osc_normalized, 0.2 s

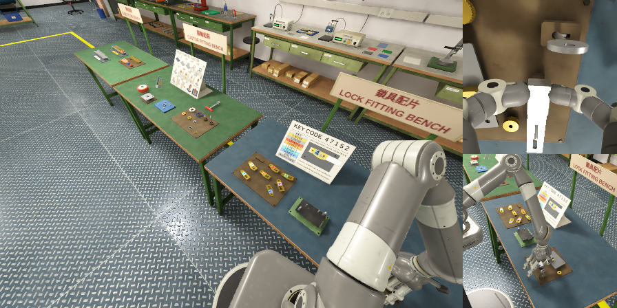R 394 -316 45, 0 0 -100, -97 22 0, 18, tips 0 -22 157, 30 103 173, 0 19 159, -30 103 173. Base. Camera 6 196 902, 55 33 -77, 51 -86 0

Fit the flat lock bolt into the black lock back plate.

[-0.001, 0.002, 0.006, 0.000, 0.000, 0.000, 0.96, 0.000, 0.000, 0.000, 0.000, -0.013, 0.007, 0.000, 0.000, 0.000, 0.000, -0.013, 0.007, 0.000, 0.000, 0.000]
